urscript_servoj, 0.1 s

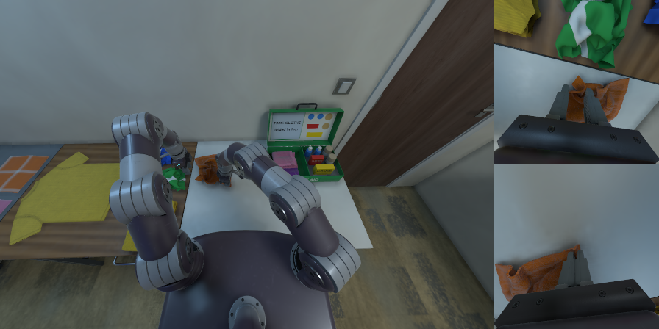R joints -36 59 26 57 2 36 -46, 459 109 34, 1 3 -100, -98 17 0, 4. L joints 17 41 23 81 5 35 -106, 491 308 124, 1 -5 -100, 100 9 1, 30. Torso joints 729. Base. Head 0 54. Camera 16 2 835, 58 0 -81, 0 -100 0
servoj([-0.6312, 1.0297, 0.4622, 0.9914, 0.0364, 0.6314, -0.7949]) # right
rq_move(243) # right
servoj([0.2938, 0.7186, 0.3945, 1.4175, 0.0871, 0.6156, -1.8486]) # left
rq_move(173) # left
set_torso([0.729])
set_base([0.000, 0.000, 0.0000])
set_head([0.0006, 0.9497])

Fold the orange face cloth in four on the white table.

servoj([-0.6282, 0.9227, 0.5414, 1.1085, 0.0426, 0.5440, -0.8398]) # right
rq_move(241) # right
servoj([0.2937, 0.7183, 0.3949, 1.4180, 0.0868, 0.6142, -1.8482]) # left
set_base([0.000, 0.000, -0.0001])
set_head([-0.0008, 0.9493])
